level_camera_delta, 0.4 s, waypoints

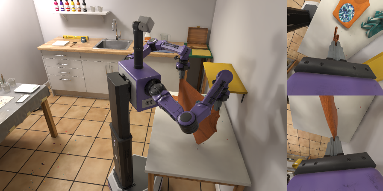R 442 692 966, 0 100 1, 95 -1 32, 4. L 298 692 1378, 0 100 1, 94 0 33, 4. Base. Camera 1094, 0 53 85, 100 0 0

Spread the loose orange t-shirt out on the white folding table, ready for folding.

R500500500500500500497 L500500500500500500497 B517500500
